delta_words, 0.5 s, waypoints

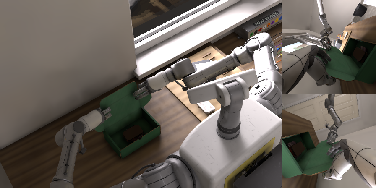R -114 1422 1238, -67 71 20, -63 -40 -67, 56, tips 13 14 134, 26 86 135, 7 86 135, -11 44 72. L -299 1422 1108, 4 72 70, -84 41 -37, 56, tips 13 -14 134, 25 -87 136, 7 -87 135, -11 -44 71. Base. Camera 2383, -6 75 66, 100 8 0

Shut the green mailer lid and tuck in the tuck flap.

R near 11 cw 16 tipleft 1 close 3t500502500i500500500m500499500r500500500 L right 11 down 1 near 3 tipaway 1 ccw 15 close 13t500492500i500504499m499504499r500500495
